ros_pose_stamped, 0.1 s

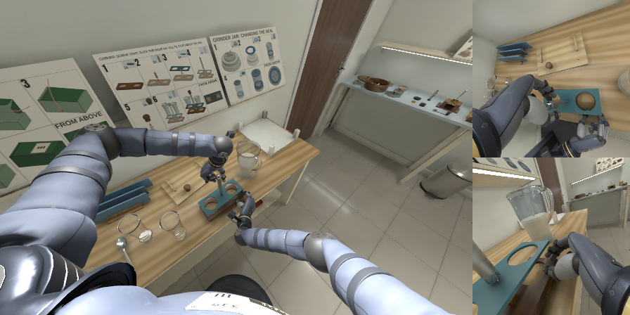R 528 79 32, 66 56 -50, 73 -63 26, 14, tips 16 32 125, 23 61 126, 6 61 125, -10 40 66, -21 39 60. L 490 167 214, -4 -32 -95, -13 -94 32, 27, tips 15 -25 125, 24 -68 125, 7 -68 125, -10 -40 66, -22 -39 59. Base. Head 11 48. Camera 123 17 778, 66 13 -74, 20 -98 0
right_pose: {position: {x: 0.5281, y: 0.0791, z: 0.0324}, orientation: {x: -0.757, y: -0.420, z: -0.490, w: 0.099}}
right_gripper: {position: 0.0142}
right_thumb: {thumb_x: 0.0164, thumb_y: 0.0319, thumb_z: 0.1247}
right_index: {index_x: 0.0234, index_y: 0.0612, index_z: 0.1255}
right_middle: {middle_x: 0.0064, middle_y: 0.0610, middle_z: 0.1255}
right_ring: {ring_x: -0.0097, ring_y: 0.0399, ring_z: 0.0659}
right_little: {little_x: -0.0214, little_y: 0.0389, little_z: 0.0596}
left_pose: {position: {x: 0.4905, y: 0.1672, z: 0.2144}, orientation: {x: 0.984, y: -0.070, z: -0.010, w: 0.161}}
left_gripper: {position: 0.0273}
left_thumb: {thumb_x: 0.0150, thumb_y: -0.0254, thumb_z: 0.1247}
left_index: {index_x: 0.0238, index_y: -0.0676, index_z: 0.1250}
left_middle: {middle_x: 0.0066, middle_y: -0.0677, middle_z: 0.1254}
left_ring: {ring_x: -0.0102, ring_y: -0.0401, ring_z: 0.0657}
left_little: {little_x: -0.0218, little_y: -0.0388, little_z: 0.0592}
base: {forward: 0.0000, left: 0.0000, turn_left: 0.000}
head: {pan: 0.200, tilt: 0.834}

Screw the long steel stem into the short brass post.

right_pose: {position: {x: 0.5271, y: 0.0770, z: 0.0213}, orientation: {x: -0.761, y: -0.423, z: -0.481, w: 0.102}}
right_gripper: {position: 0.0234}
right_thumb: {thumb_x: 0.0054, thumb_y: 0.0230, thumb_z: 0.1252}
right_index: {index_x: 0.0234, index_y: 0.0614, index_z: 0.1256}
right_middle: {middle_x: 0.0054, middle_y: 0.0630, middle_z: 0.1265}
right_ring: {ring_x: -0.0098, ring_y: 0.0401, ring_z: 0.0659}
right_little: {little_x: -0.0210, little_y: 0.0390, little_z: 0.0595}
left_pose: {position: {x: 0.4931, y: 0.1657, z: 0.2145}, orientation: {x: 0.984, y: -0.001, z: 0.002, w: 0.176}}
left_gripper: {position: 0.0278}
left_thumb: {thumb_x: 0.0151, thumb_y: -0.0254, thumb_z: 0.1247}
left_ring: {ring_x: -0.0103, ring_y: -0.0400, ring_z: 0.0657}
left_little: {little_x: -0.0215, little_y: -0.0388, little_z: 0.0592}
